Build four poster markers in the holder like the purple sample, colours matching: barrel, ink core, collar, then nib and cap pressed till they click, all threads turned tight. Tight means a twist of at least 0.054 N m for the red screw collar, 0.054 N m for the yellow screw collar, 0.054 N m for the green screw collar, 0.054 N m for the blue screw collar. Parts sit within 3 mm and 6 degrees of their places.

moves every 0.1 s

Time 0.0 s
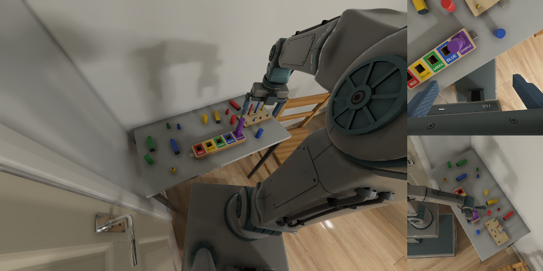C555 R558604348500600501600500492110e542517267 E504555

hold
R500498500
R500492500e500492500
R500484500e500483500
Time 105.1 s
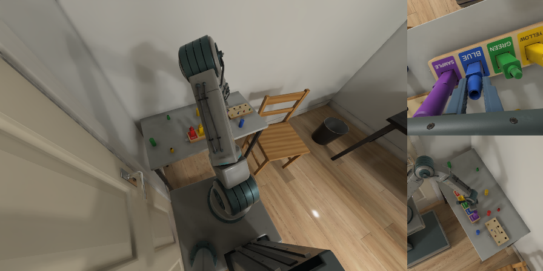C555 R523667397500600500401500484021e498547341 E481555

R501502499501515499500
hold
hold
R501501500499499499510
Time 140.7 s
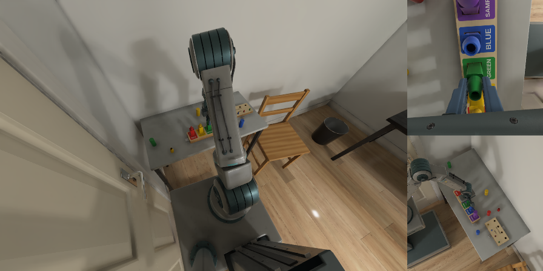C555 R510668391500600501530501405021e506541337 E481555

R501502499500562499500
R501502500501562499500
R501502500501562499500
R501502500501562499500
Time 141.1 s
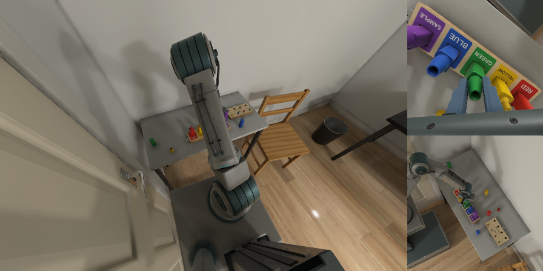C555 R510668391500600501455501411021e496544336 E481555

R502502500501562499500
R502502500501562499500
R502502500501558499500
R502502500501538499500
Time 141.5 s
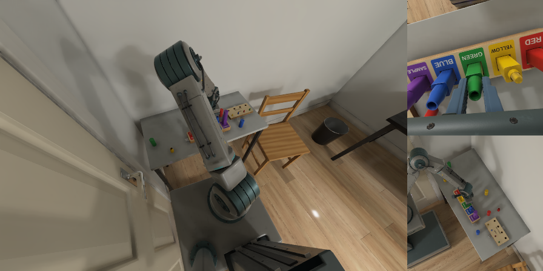C555 R510668391500600501403500477021e486548334 E481555

R502502500500515499500
hold
hold
R502501500500499499510
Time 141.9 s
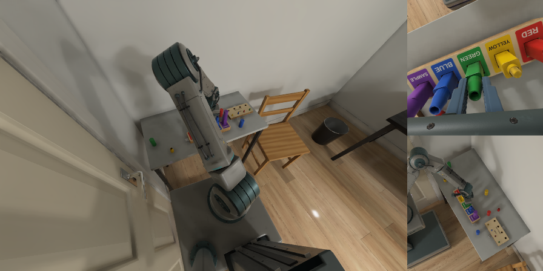C555 R510668391500600501400500491021e484549334 E481555

R502501500500495499500
R502501500500475499500
R500501499499453499500
R500500499499440500500
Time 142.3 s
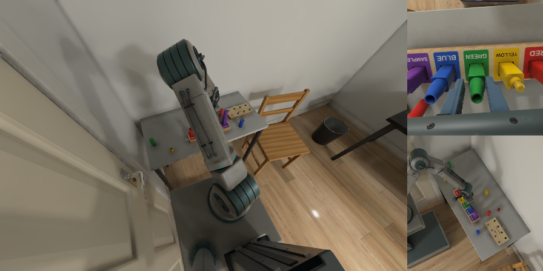C555 R510669391501600501409501459031e488547335 E481555

R500500500499437500500
R500500500499438500500
R499500500499438500500
R499500500499438501500
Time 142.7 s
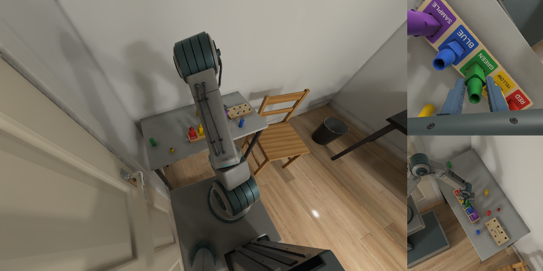C555 R510669391501600501475501403031e497543336 E481555

R500500500499438501500
R500500500499438500500
R500500500500438500500
R499500500500438500500
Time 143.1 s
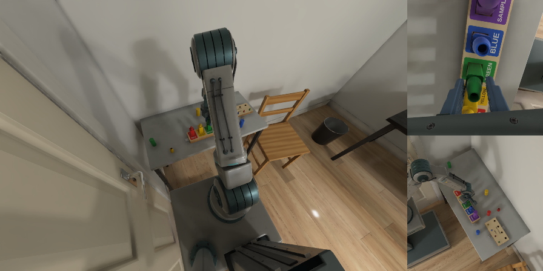C555 R510669391501600501568500427031e507541337 E481555

R500500500499438500500
R500500500499438500500
R500500500499438500500
R500500500499438501500
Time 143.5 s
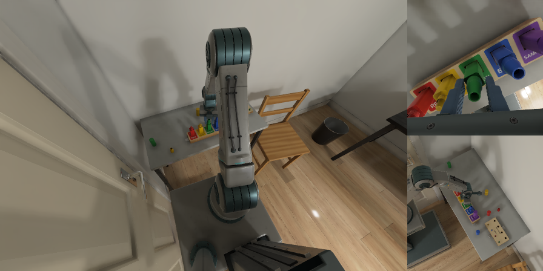C555 R510669391501600501600499507031e516541339 E481555

R500500500499438501500
R500500500500438500500
R500499500500438500500
R499499500500438500500
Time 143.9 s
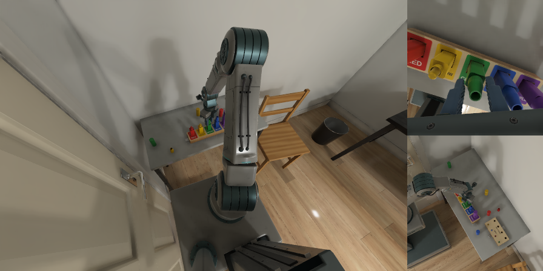C555 R510668391501600501557499582031e526541340 E481555

R500500500500438500500
R500501499500438500500
R500500499500438500500
R500499500500438500500
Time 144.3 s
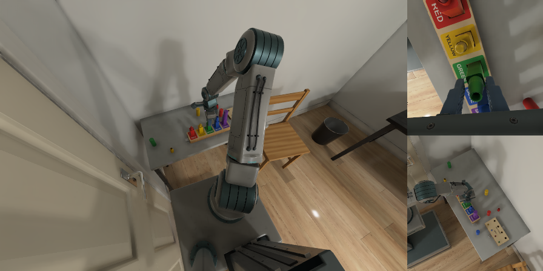C555 R510668391501600501472499596031e535543341 E481555

R500500500500439500500
R500500500500439500500
R500500500500438500500
R500500500500438500500e529513504
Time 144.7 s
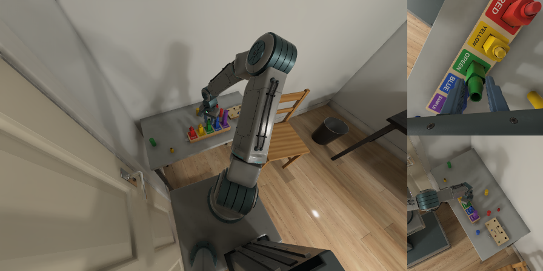C555 R510668391501600501408500539031e545546342 E481555

R500500500500438500500
R500500501500438500500
R499500500500442500500
R499500500500463500500
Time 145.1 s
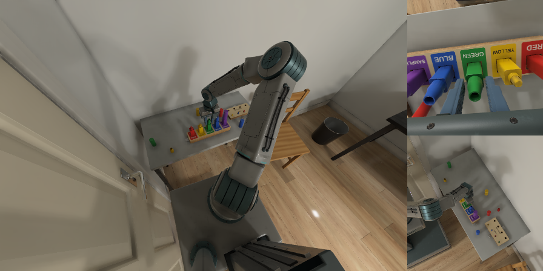C555 R510669391501600501406501465031e555552344 E481555

R500500500500485500500
hold
hold
R500500500500501500486
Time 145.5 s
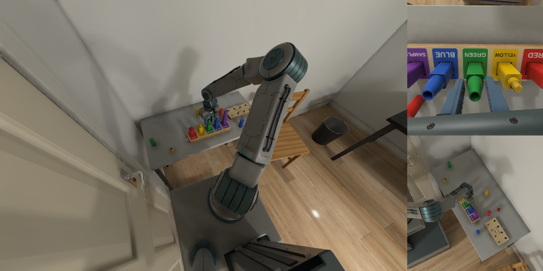C555 R510669391501600501412501453031e557553344 E481555

hold
hold
hold
R500500500500504500500
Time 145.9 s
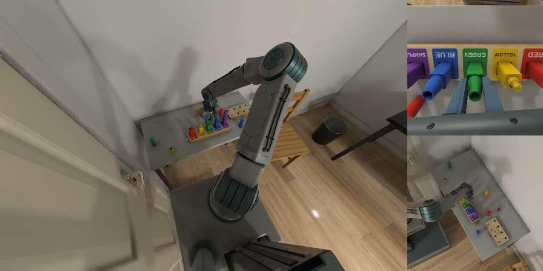C555 R510669391501600501411501454021e557553344 E481555

R500500500500523500500
R500500500500545501500
R500500500500557500500
R500501500500559500500
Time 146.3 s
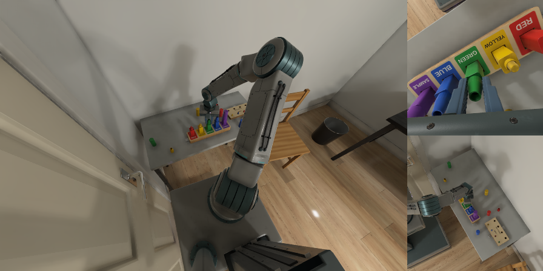C555 R510669391501600501401501515021e551549343 E481555

R500501500500559500500
R500501499500559500500
R500501500500559500500
R500501500499559500500
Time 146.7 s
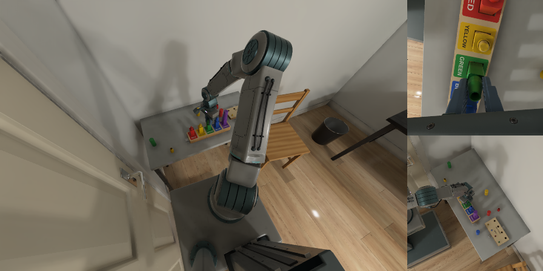C555 R510668391501600501437500578021e541545342 E481555

R500501500499559500500
R501501499500559500500
R501501499500559500500
R501501499500559500500
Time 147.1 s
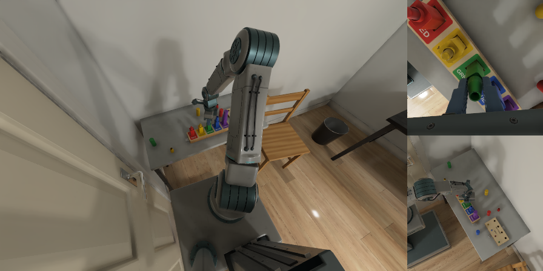C555 R510668391500600501516499599021e532542341 E481555

R501501500500559500500
R500501500500558499500
R501501500500558499500
R501501500500559500500
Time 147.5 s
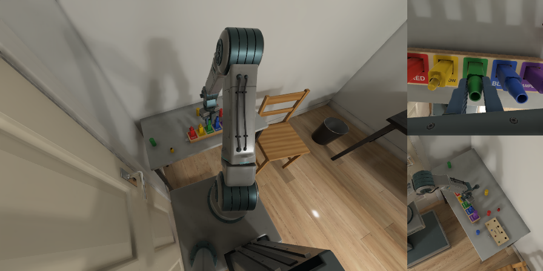C555 R510668391500600501590499544021e523541339 E481555

R501501500500559500500
R501501500500559499500
R501501500500559499500
R501501500500559499500
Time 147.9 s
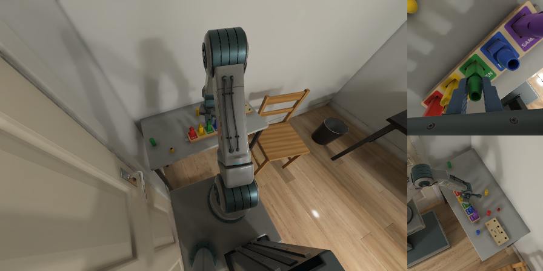C555 R510668391500600501592500462021e514541338 E481555

R502501500500559499500
R501501499500559499500
R501501499501559499500e481503498
R501501499501559499500
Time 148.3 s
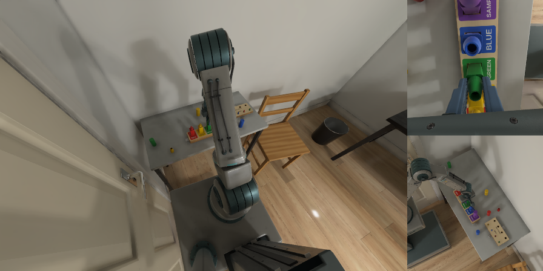C555 R510669391500600501542501409021e505542337 E481555

R501501500500559500500
R501501500500559500500
R501501500501559499500
R501501500501559499500
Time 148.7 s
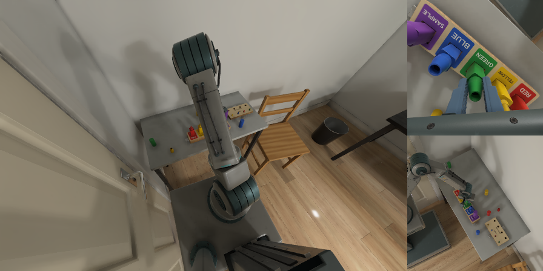C555 R510669391500600500451501413022e496544336 E481555

R500501500501559499500
R500501501501559500500
R501501501502559500500
R502501501502556499500
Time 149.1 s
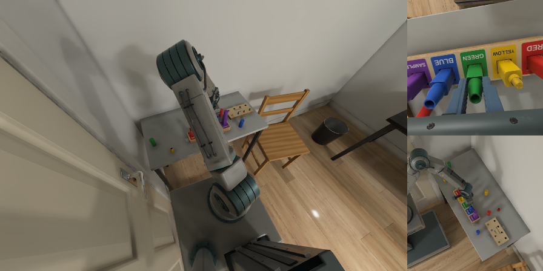C555 R510669391499600500403499477022e487548335 E481555

R502500502501536499500
R502500502501515499500
hold
hold
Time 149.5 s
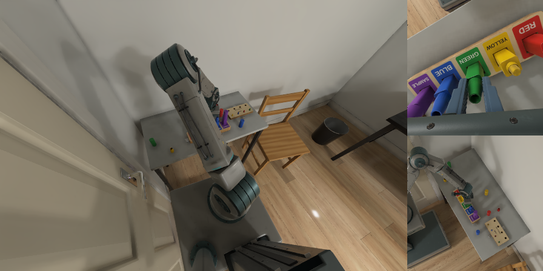C555 R510669391499600501400499500021e483549334 E481555

R502500501500500499513
hold
hold
hold
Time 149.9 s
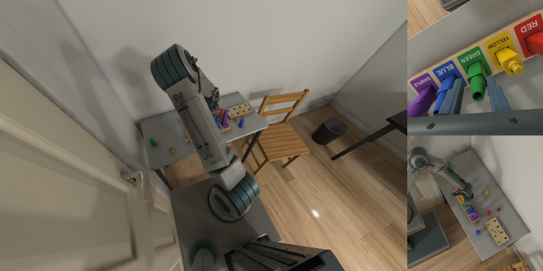C555 R510669391500600501400500500034e483550334 E481555

hold
hold
R500489500
R499476499500496500500
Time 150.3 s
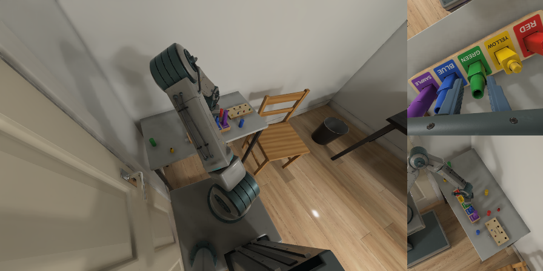C556 R510666391500600501400500500034e483549333 E481555

R493461496500480500500
R486456491499463500506
R476467485499452500500
R468485479499448500500
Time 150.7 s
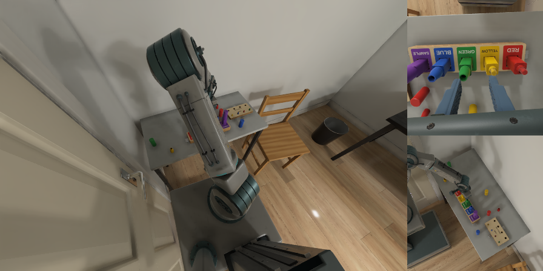C555 R503652386500600501414500449040e487538323 E481555

R465500477499447500500
R467507478499447500500
R469511480499447501500
R470512481499447501500
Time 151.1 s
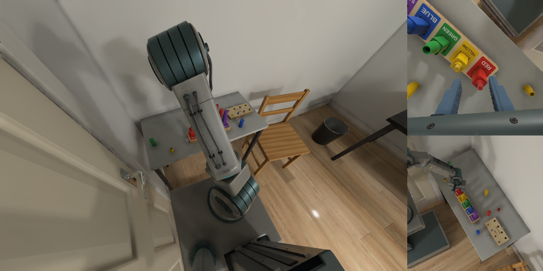C555 R489655378500600500474500403040e490534317 E481555

R472513482499447501500
R473514481499447500500
R472514482499447500500
R472514481499447501500
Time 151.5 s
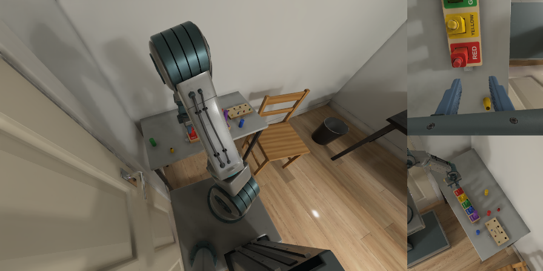C555 R478660370500600500548499412040e491533317 E481555

R472514481499447501500
R472515481500447501500
R469515480500447501500
R467516478500447500500
